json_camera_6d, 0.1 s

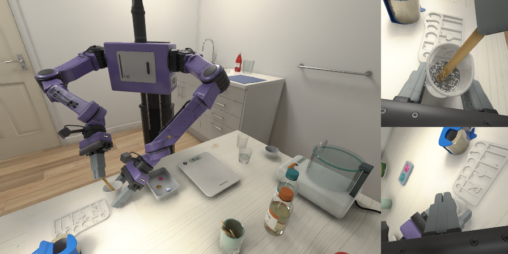R -282 146 533, 27 91 -31, -88 37 31, 1. L -252 231 570, -66 73 -17, -60 -37 71, 53. Camera 1243, 2 -89 -45
{"right": {"position": [-0.282, 0.146, 0.533], "rotation": [-0.397, -0.183, -0.899, -0.876, 0.368, 0.312], "gripper": 0.001}, "left": {"position": [-0.252, 0.231, 0.570], "rotation": [-0.459, -0.568, -0.683, -0.597, -0.372, 0.711], "gripper": 0.053}}

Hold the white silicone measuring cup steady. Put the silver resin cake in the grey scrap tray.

{"right": {"position": [-0.283, 0.140, 0.531], "rotation": [-0.401, -0.186, -0.897, -0.874, 0.372, 0.313], "gripper": 0.000}, "left": {"position": [-0.253, 0.233, 0.570], "rotation": [-0.461, -0.565, -0.685, -0.598, -0.373, 0.710], "gripper": 0.057}}
